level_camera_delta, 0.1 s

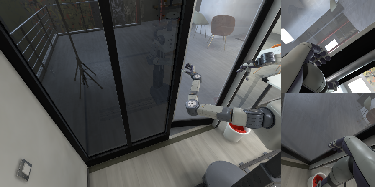R 821 657 949, 0 100 0, -5 0 100, 96, tips 15 -12 123, 21 106 124, 4 106 125, -13 107 122, -28 104 102. L 417 735 1206, -69 0 72, -72 0 -69, 54, tips 15 -12 124, 21 -81 125, 4 -81 125, -12 -82 122, -28 -84 109. Base. Camera 1915, -3 66 75, 100 4 0

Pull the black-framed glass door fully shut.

R500500500 L491501509500500500494t500495500i500505500m500505500r500505500l500506500 B500500500
